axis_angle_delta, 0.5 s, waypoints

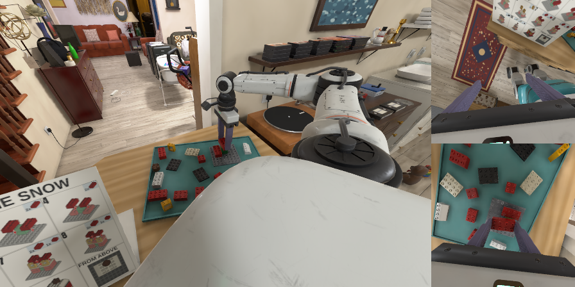R 344 -556 91, 0 0 -100, 78 -63 0, 62. L 269 259 382, 0 0 -100, 0 -100 0, 128. Base. Head -60 40. Camera 112 -74 534, 38 -66 -65, -87 -50 0

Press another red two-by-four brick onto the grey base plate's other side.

right position: -1.8 -4.4 -3.8; rotation: -0.03 -0.01 -1.00 9.5; gripper: 5.2
left position: 0.0 0.0 0.0
base: 0.0 0.0 0.0
head: 0.1 0.0
